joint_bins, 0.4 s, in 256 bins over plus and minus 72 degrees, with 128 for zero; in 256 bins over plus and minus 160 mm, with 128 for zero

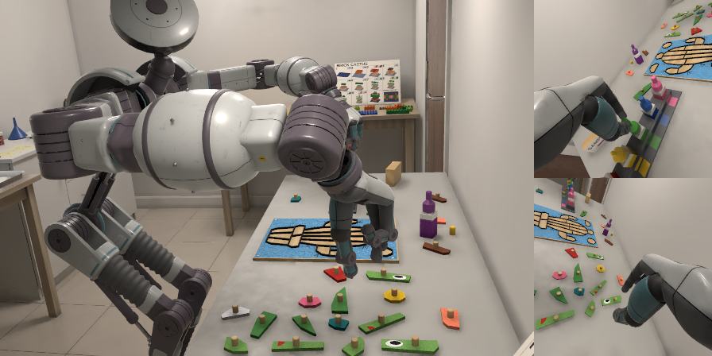R joints 135 73 -100 62 126 -76 -66, 743 -675 193, 0 0 -100, 62 78 0, 25, tips 21 26 154, 23 89 155, 9 54 93. L joints 122 67 -89 123 74 -55 25, 674 205 146, 2 -1 -100, -82 58 -2, 0, tips 22 -44 153, 24 -73 154, 9 -56 78. Torso joints 342. Base. Camera 766 -1417 557, -21 93 -29, 98 20 -8

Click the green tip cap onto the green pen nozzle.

128 128 128 128 128 128 128 54 128 128 128 128 128 128 128 128 128 127 128 128 128 127 129 128 0 128 128 128 128 128 128 128 128 128 128 128 128 128
